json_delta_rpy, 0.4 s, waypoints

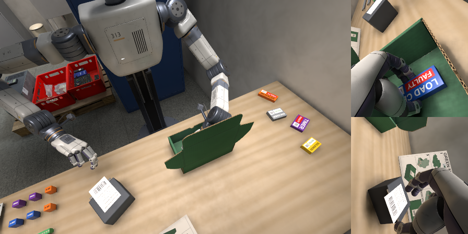R 434 -342 153, 52 -11 -85, 54 81 22, 57, tips 15 11 124, 24 82 125, 7 83 125, -10 40 66, -21 39 59. L 509 72 26, 0 -6 -100, -5 100 -6, 36, tips 14 -20 124, 23 -70 126, 6 -71 125, -10 -43 56, -22 -41 51. Base. Camera 812 -65 726, -58 17 -79, 41 91 -11

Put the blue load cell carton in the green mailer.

{"right": {"position": {"x": 0.7, "y": -0.4, "z": 0.2}, "grip": 0.60, "thumb": {"thumb_x": -0.1, "thumb_y": -0.9, "thumb_z": 0.0}, "index": {"index_x": -0.5, "index_y": -0.4, "index_z": -0.5}, "middle": {"middle_x": 0.0, "middle_y": 0.2, "middle_z": 0.0}, "ring": {"ring_x": 0.0, "ring_y": -0.3, "ring_z": -0.7}, "little": {"little_x": 0.5, "little_y": 0.4, "little_z": -1.4}}, "left": {"position": {"x": -0.6, "y": 0.5, "z": -3.1}, "rotation": {"roll": 0.0, "pitch": -0.1, "yaw": 0.0}, "grip": 0.22, "thumb": {"thumb_x": 1.5, "thumb_y": -11.6, "thumb_z": -2.0}, "index": {"index_x": -0.5, "index_y": 5.6, "index_z": -1.2}, "middle": {"middle_x": 0.1, "middle_y": 4.7, "middle_z": -1.1}, "ring": {"ring_x": -0.1, "ring_y": -0.3, "ring_z": -0.2}, "little": {"little_x": 0.7, "little_y": 0.8, "little_z": 0.8}}, "base": {"forward": 0.0, "left": -0.1, "turn_left": 0.0}}
